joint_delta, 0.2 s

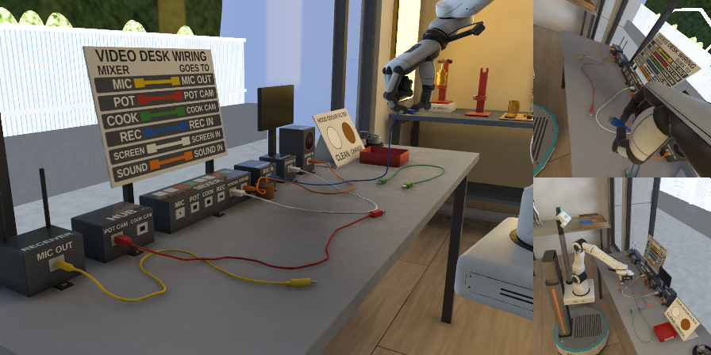R joints 40 4 103 -111 -101 107, 459 -167 233, -5 5 -100, 53 84 1, 2, tips 24 49 154, 26 82 156, 9 64 89, -14 60 80, -31 60 72. Torso joints 394. Base. Camera -76 960 372, 65 -72 -25, -74 -67 0

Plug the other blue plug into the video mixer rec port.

R500500500501499500498t502518491i503483490m500499500r500500500l501500500 B494531500
